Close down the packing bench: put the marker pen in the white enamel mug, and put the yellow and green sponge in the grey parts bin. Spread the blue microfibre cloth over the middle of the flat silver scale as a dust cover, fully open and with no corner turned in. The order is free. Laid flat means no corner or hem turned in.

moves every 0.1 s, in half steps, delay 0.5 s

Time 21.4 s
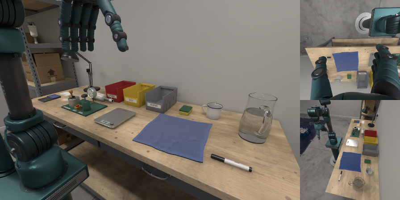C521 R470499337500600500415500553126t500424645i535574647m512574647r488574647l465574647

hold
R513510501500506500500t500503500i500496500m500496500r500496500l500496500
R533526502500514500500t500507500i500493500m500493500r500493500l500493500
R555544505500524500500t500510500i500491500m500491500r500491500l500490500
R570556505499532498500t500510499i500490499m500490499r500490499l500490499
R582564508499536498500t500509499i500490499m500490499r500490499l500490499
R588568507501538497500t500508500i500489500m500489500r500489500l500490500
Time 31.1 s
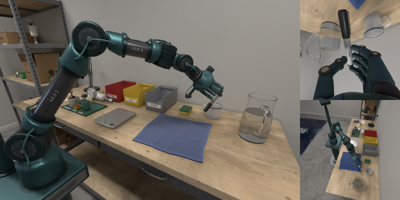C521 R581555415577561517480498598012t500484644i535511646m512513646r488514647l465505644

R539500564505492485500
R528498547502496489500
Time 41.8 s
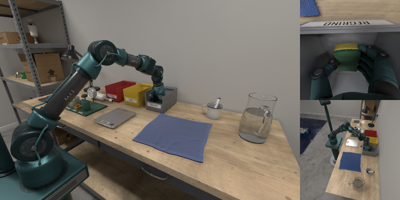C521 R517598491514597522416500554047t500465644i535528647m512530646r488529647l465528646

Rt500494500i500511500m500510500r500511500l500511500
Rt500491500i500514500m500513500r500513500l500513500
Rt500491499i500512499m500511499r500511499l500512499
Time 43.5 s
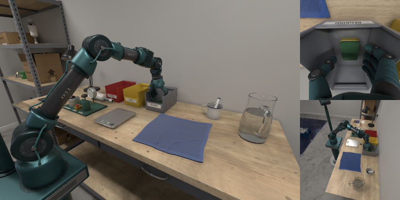C521 R515582488515597522416501554073t500454644i535544647m512544647r488544646l465544646

R500502500500500500500
hold
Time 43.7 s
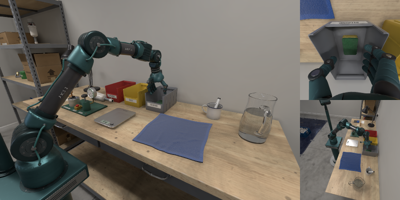C521 R515574486515597521416501554073t500454644i535544647m512544647r488544646l465544646

hold
R491500476496496500500t500502500i500498500m500498500r500497500l500497500
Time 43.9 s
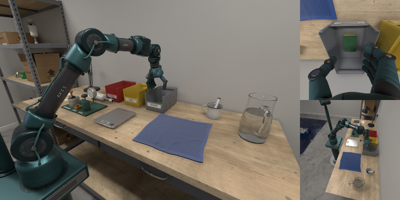C521 R513565485515597521416502554073t500454644i535544647m512544647r488544646l465544646

R482498447491490499500t500506500i500494500m500494500r500494500l500494500
R472496421489486500500t500509500i500491500m500491500r500491500l500491500
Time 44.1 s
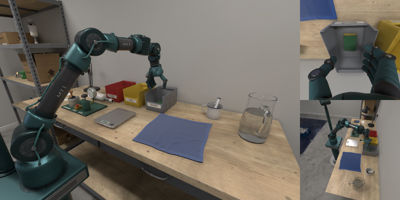C521 R513564485515597521416502554073t500454644i535544647m512544647r488544646l465544646

R468502405485482501500t500512500i500489500m500489500r500489500l500489500
R463506396485480501500t500512500i500488500m500488500r500488500l500488500
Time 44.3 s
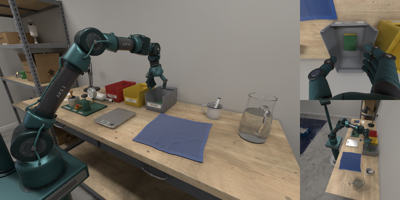C521 R513564485516597521416502554073t500454644i535544647m512544647r488544646l465544646

R462512395484478502500t500512500i500494500m500490500r500490500l500490500
R464516394486478503500t500505500i500495500m500495500r500495500l500496500
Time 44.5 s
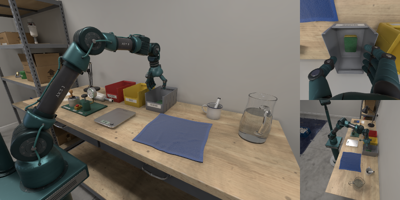C521 R512564481515597520415503552071t500454644i535543647m512543647r488543646l465543646

R462524395487478505500t500505500i500496500m500497500r500497500l500497500
R463532396489480504500t500503499i500498500r500499500l500499500
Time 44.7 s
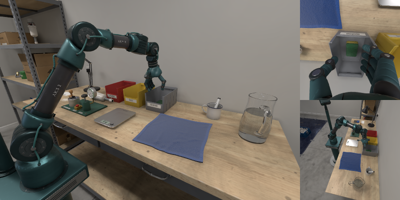C521 R509564473514598517412505547061t500459644i535538647m512538647r488538646l465537646

R464538400489480504500t500506499i500497500m500497500r500498500l500498500
R466542399491478505500t500501500i500499500m500499500r500501500l500501500
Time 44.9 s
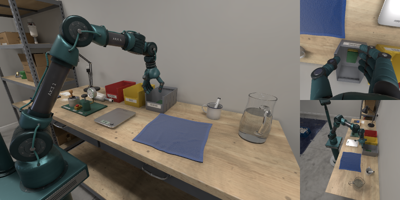C521 R505565462513598513409507540048t500465645i535531647m512531647r488531646l465530646

R467546401491478505500t500504499i500498499m500499499r500499500l500499500
R466548404494480507500t500500501i500499500m500501500
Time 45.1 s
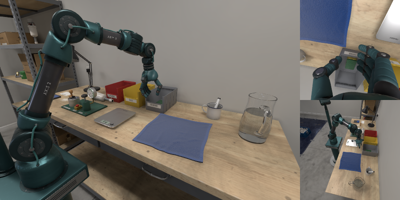C521 R502567451511599509406508532041t500468645i535529647m512528647r488527646l465528646

R466548404494480507500i500501500
R469546407494480507500t500499500i500501500
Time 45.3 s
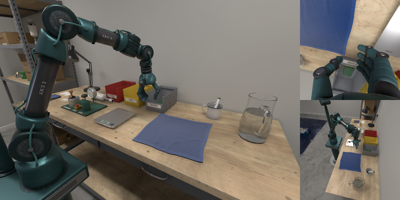C521 R498570440509599506403507525039t500470644i535527647m512527647r488527646l465527646

R469542413496482506500
R474536426496484506500
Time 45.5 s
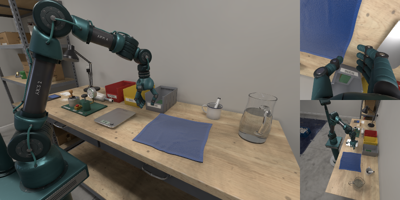C521 R494575430507600504402506517037t500471644i535526647m512526647r488527646l465527646

R481526445497488503500
R489516470
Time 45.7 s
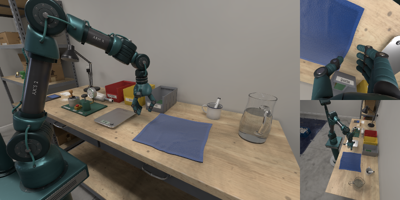C521 R491579423505600503401505511036t500472644i535525646m512525646r488526646l465526646

R496504489498498501500
hold
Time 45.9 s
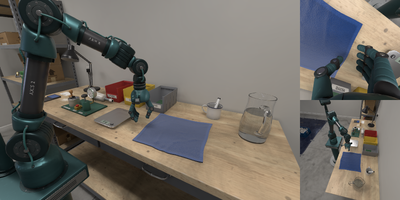C521 R487585411502600501400502502036t500472645i535526646m512526647r488526646l465526646

R501500502
hold
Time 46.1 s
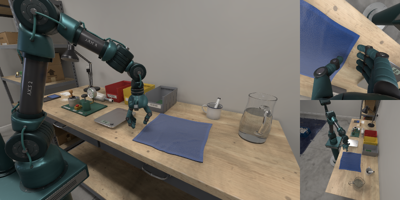C521 R485587405501600501400501498036t500472644i535526646m512526647r488526646l465526646

hold
R507514489
